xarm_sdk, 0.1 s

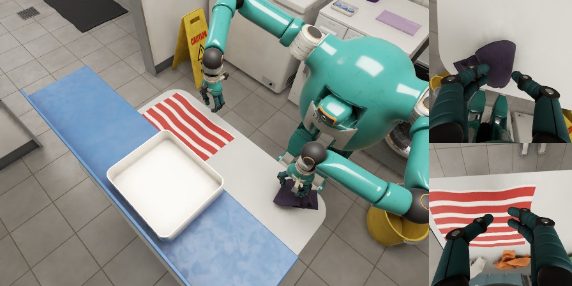R 393 -394 973, 0 0 -100, 1 100 0, 24, tips 0 -21 145, 12 20 147, -12 20 147. L 428 48 905, 3 0 -100, 25 -97 1, 38, tips 0 28 145, 12 -27 147, -12 -27 147. Base. Camera 929 112 1809, -41 -37 -83, -69 72 2
right.set_servo_cartesian([393.2, -394.4, 973.0, -179.9, 0.2, 179.5])
right.set_gripper_position(163)
right.move_thumb(0.0, -21.1, 145.2)
right.move_index(11.5, 20.4, 146.9)
right.move_middle(-11.5, 19.9, 146.8)
left.set_servo_cartesian([427.8, 48.4, 905.3, 179.5, -1.5, 14.7])
left.set_gripper_position(257)
left.move_thumb(0.0, 28.0, 145.3)
left.move_index(11.5, -27.2, 146.5)
left.move_middle(-11.5, -27.2, 146.9)
base.move(0.0, 0.0, 0.0)

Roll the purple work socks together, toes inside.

right.set_servo_cartesian([393.2, -394.7, 972.7, -179.9, 0.2, 179.5])
right.set_gripper_position(164)
right.move_thumb(0.0, -21.4, 145.6)
right.move_index(11.5, 20.3, 147.0)
right.move_middle(-11.5, 20.1, 146.9)
left.set_servo_cartesian([429.7, 40.2, 902.4, 187.4, -0.7, 12.0])
left.set_gripper_position(256)
left.move_thumb(0.0, 28.1, 145.3)
left.move_index(11.5, -27.3, 146.5)
left.move_middle(-11.5, -27.5, 146.8)
base.move(-0.1, -0.1, 0.0)
